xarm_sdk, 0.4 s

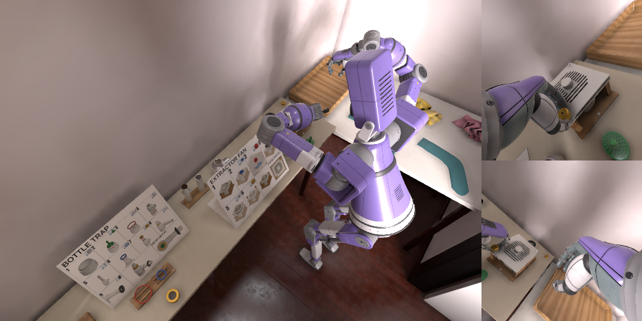R 445 -300 1185, 0 0 -100, 96 30 0, 27, tips 15 26 124, 24 68 125, 6 67 125, -10 40 66. L 448 -64 972, 0 -1 -100, -98 19 0, 26, tips 15 -26 124, 24 -67 125, 6 -67 125, -10 -41 58. Base. Camera -111 815 2097, 43 -37 -82, -67 -74 -2
right.set_servo_cartesian([444.5, -300.4, 1184.9, -179.9, 0.0, 107.2])
right.set_gripper_position(239)
right.move_thumb(14.7, 25.6, 124.0)
right.move_index(24.2, 67.8, 125.4)
right.move_middle(5.6, 67.4, 124.7)
right.move_ring(-9.7, 40.0, 66.1)
left.set_servo_cartesian([448.3, -63.6, 971.7, 179.9, -0.6, -101.2])
left.set_gripper_position(229)
left.move_thumb(14.6, -25.9, 124.0)
left.move_index(23.7, -66.6, 125.2)
left.move_middle(6.3, -67.0, 124.7)
left.move_ring(-9.9, -41.3, 58.3)
base.move(0.0, 0.0, 0.0)

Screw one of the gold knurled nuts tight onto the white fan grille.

right.set_servo_cartesian([444.4, -300.4, 1183.8, -179.9, 0.0, 107.2])
right.move_thumb(14.8, 25.4, 123.9)
right.move_ring(-9.8, 39.8, 65.8)
left.set_servo_cartesian([448.1, -62.6, 971.0, 180.1, -0.1, -56.2])
left.set_gripper_position(246)
left.move_thumb(14.6, -24.9, 124.0)
left.move_index(23.7, -67.6, 125.2)
left.move_middle(6.3, -67.1, 124.7)
left.move_ring(-9.9, -39.9, 65.1)
base.move(-0.1, 0.1, 0.0)
